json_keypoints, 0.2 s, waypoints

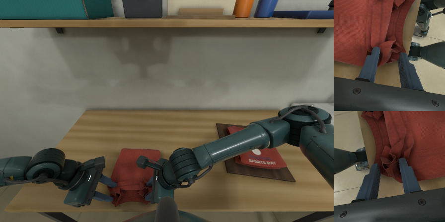R 287 57 845, 4 48 -88, 100 -1 4, 32. L 284 188 844, 4 -46 -88, -100 -2 -4, 32. Base. Head 0 38. Camera 116 0 1316, 79 0 -62, 0 -100 0
{"right": {"points": [281.8, 0.3, 950.4, 261.3, 57.6, 843.8, 313.0, 57.0, 846.1]}, "left": {"points": [278.7, 244.2, 950.0, 258.1, 187.9, 842.9, 309.7, 189.0, 844.8]}, "base": [0.0, 0.0, 0.000], "head": [0.002, 0.662]}

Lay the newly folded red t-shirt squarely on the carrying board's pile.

{"right": {"points": [272.5, -0.1, 960.7, 245.4, 56.9, 853.8, 309.0, 57.1, 856.7]}, "left": {"points": [269.2, 245.0, 960.4, 243.6, 188.7, 852.7, 307.2, 190.0, 855.7]}, "base": [0.0, -0.6, 0.000]}
